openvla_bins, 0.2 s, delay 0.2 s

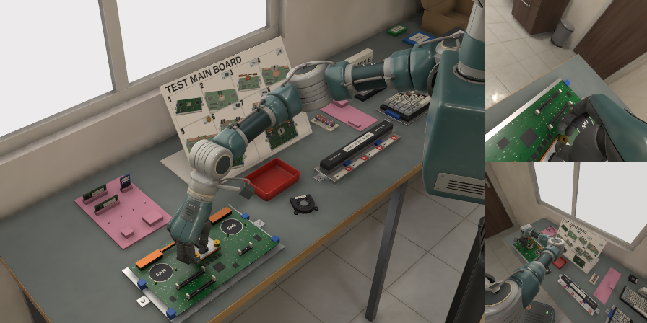R -99 205 1257, 6 73 68, -55 59 -59, 13, tips 15 32 124, 24 59 124, 6 61 125, -10 41 57, -21 41 51. Base. Camera 1802, 0 -78 -63

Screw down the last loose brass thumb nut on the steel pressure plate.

128 128 129 126 69 81 43 128 128 128 128 128 128 128 128 128 128 128 128 128 128 128 128 128 128
